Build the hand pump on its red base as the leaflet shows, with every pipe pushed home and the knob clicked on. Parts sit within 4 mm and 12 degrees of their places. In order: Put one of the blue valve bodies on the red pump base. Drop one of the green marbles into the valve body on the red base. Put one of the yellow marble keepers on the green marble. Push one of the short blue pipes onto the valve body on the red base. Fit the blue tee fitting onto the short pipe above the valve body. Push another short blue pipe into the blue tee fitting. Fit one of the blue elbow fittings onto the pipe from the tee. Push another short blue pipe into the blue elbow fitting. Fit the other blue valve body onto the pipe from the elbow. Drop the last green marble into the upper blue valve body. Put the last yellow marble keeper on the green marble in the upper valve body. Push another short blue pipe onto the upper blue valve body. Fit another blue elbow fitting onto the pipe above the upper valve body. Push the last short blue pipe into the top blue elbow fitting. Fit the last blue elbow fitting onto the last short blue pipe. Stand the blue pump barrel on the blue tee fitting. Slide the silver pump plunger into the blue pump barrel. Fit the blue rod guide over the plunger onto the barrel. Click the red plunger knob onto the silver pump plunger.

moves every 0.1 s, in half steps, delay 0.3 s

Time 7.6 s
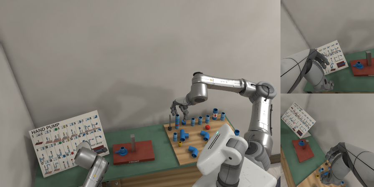C536 R543739520501600500442501581051t513517634i526586636m506585635r489543572e646699504 L424758472511593534551524418045t514479634i525414636m506421635r489457572e422758354

R566538574502530500500t500499500i500499500r500501500 L516582566528508493500t501491500i500511500m500505500
R566538574502532500500t500498501r500500501 L516580566526506495500t500499499i500502499m500502499
R566540572502534500500 L516576562524506497500t501487496i499508498m500511497r500500498
R566540572502534500500m499500500 L516570558522504497500t500500501i500503500m500502500r500499500
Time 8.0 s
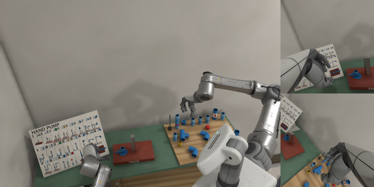C536 R555746534500600499455501589045t514521634i526583636m507582635r489543571e653699500 L427772485517585550548537420025t515470634i525426636m506432635r489457572e430771357

R566542572502536500500 L515558546516502496500t500500501r500500501
R566542572502538500500 L511542532510502498500t499504502i501499501m500497502r500500501
R564542572502538500500r500500499 L506522516t501485495i499508497m500507497r500500498
R562542570502538500500 Lt500499500i500501500m500499500r500500499
